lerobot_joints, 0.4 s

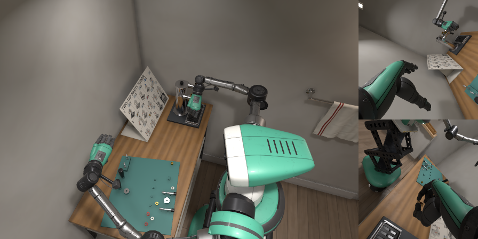R joints 77 97 -74 91 129 -90 -104, 354 -469 966, 8 1 -100, -10 99 0, 1, tips 16 34 106, 19 56 109, 6 44 66, -10 42 60, -22 40 54. L joints 82 25 -42 65 108 -67 -73, 642 30 1162, 42 -50 -76, 14 86 -49, 96, tips 15 12 123, 21 -106 124, 4 -106 125, -13 -107 122, -28 -104 102. Torso joints 252. Base. Camera 169 501 2084, 18 -62 -76, -95 -30 2
{"right_j1.pos": 76.7, "right_j2.pos": 96.8, "right_j3.pos": -73.6, "right_j4.pos": 91.4, "right_j5.pos": 129.4, "right_j6.pos": -90.1, "right_j7.pos": -103.6, "right_grip.pos": 1, "right_thumb_x.pos": 16.3, "right_thumb_y.pos": 34.4, "right_thumb_z.pos": 106.2, "right_index_x.pos": 19.0, "right_index_y.pos": 55.9, "right_index_z.pos": 108.8, "right_middle_x.pos": 6.1, "right_middle_y.pos": 44.2, "right_middle_z.pos": 66.4, "right_ring_x.pos": -9.8, "right_ring_y.pos": 41.9, "right_ring_z.pos": 59.5, "right_little_x.pos": -21.7, "right_little_y.pos": 40.1, "right_little_z.pos": 53.9, "left_j1.pos": 81.6, "left_j2.pos": 24.8, "left_j3.pos": -42.4, "left_j4.pos": 65.4, "left_j5.pos": 108.1, "left_j6.pos": -66.7, "left_j7.pos": -72.6, "left_grip.pos": 100, "left_thumb_x.pos": 15.0, "left_thumb_y.pos": 12.0, "left_thumb_z.pos": 123.1, "left_index_x.pos": 21.1, "left_index_y.pos": -105.7, "left_index_z.pos": 124.2, "left_middle_x.pos": 4.0, "left_middle_y.pos": -106.2, "left_middle_z.pos": 125.3, "left_ring_x.pos": -12.5, "left_ring_y.pos": -106.9, "left_ring_z.pos": 121.5, "left_little_x.pos": -28.1, "left_little_y.pos": -104.4, "left_little_z.pos": 102.2, "t1.pos": 252.0, "forward.pos": 0.0, "left.pos": 0.0, "turn_left.pos": 0.0}

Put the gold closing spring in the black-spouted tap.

{"right_j1.pos": 77.2, "right_j2.pos": 97.1, "right_j3.pos": -70.8, "right_j4.pos": 81.8, "right_j5.pos": 128.3, "right_j6.pos": -99.0, "right_j7.pos": -108.6, "right_grip.pos": 0, "right_thumb_x.pos": 16.7, "right_thumb_y.pos": 38.0, "right_thumb_z.pos": 104.4, "right_index_x.pos": 19.6, "right_index_y.pos": 52.0, "right_index_z.pos": 106.8, "right_middle_x.pos": 6.1, "right_middle_y.pos": 44.4, "right_middle_z.pos": 67.1, "right_ring_x.pos": -9.9, "right_ring_y.pos": 42.0, "right_ring_z.pos": 59.4, "right_little_x.pos": -21.4, "right_little_y.pos": 40.1, "right_little_z.pos": 53.8, "left_j1.pos": 81.6, "left_j2.pos": 24.8, "left_j3.pos": -42.4, "left_j4.pos": 65.4, "left_j5.pos": 108.1, "left_j6.pos": -66.7, "left_j7.pos": -72.6, "left_grip.pos": 100, "left_thumb_x.pos": 15.0, "left_thumb_y.pos": 12.0, "left_thumb_z.pos": 123.1, "left_index_x.pos": 21.1, "left_index_y.pos": -105.7, "left_index_z.pos": 124.2, "left_middle_x.pos": 4.0, "left_middle_y.pos": -106.2, "left_middle_z.pos": 125.3, "left_ring_x.pos": -12.5, "left_ring_y.pos": -106.9, "left_ring_z.pos": 121.5, "left_little_x.pos": -28.1, "left_little_y.pos": -104.4, "left_little_z.pos": 102.2, "t1.pos": 252.0, "forward.pos": 0.0, "left.pos": 0.0, "turn_left.pos": 0.0}
